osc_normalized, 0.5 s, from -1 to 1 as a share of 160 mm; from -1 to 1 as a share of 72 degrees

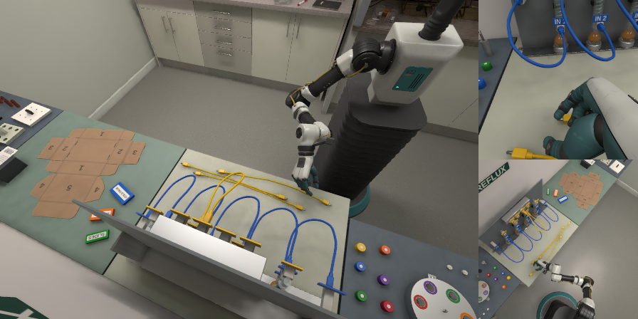R 491 -303 906, 36 53 -77, 86 -51 5, 15, tips 15 26 124, 15 68 125, 7 43 74, -10 40 66, -21 39 59. Base. Camera 925 -477 1679, -55 -15 -82, -21 98 -4

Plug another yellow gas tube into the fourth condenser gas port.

[-0.078, 0.157, -0.140, 0.022, -0.016, 0.095, 0.69, 0.000, 0.000, 0.000, 0.000, 0.000, 0.000, 0.000, 0.000, 0.000, 0.000, 0.000, 0.000, 0.000, 0.000, 0.000, 0.000, 0.000, 0.000]
